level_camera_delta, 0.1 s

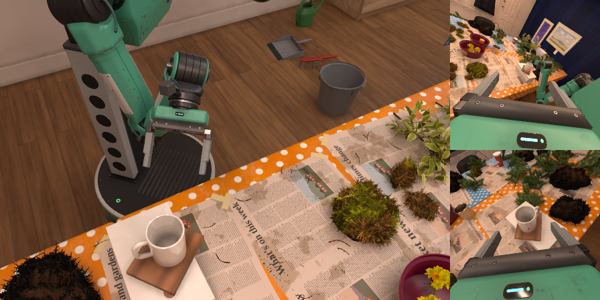R -105 601 481, -13 58 -80, -99 -1 16, 110. L 255 388 1008, -31 21 -93, -91 -36 22, 110. Camera 888, 0 75 66, 100 0 0

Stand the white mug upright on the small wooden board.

R501491506500500500500 L500500500500500500500
